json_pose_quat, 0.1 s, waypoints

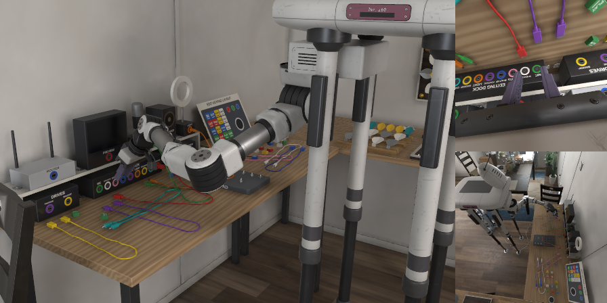R 791 177 101, 57 4 -82, -8 100 -1, 33. Base. Camera -345 1243 665, 53 -79 -30, -83 -56 1
{"arm": {"position": [0.791, 0.177, 0.101], "rotation": [0.300, -0.038, 0.953, 0.007], "gripper": 0.033}, "base": [0.000, 0.000, 0.000]}

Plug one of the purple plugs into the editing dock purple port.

{"arm": {"position": [0.787, 0.199, 0.076], "rotation": [0.300, -0.040, 0.953, 0.010]}}
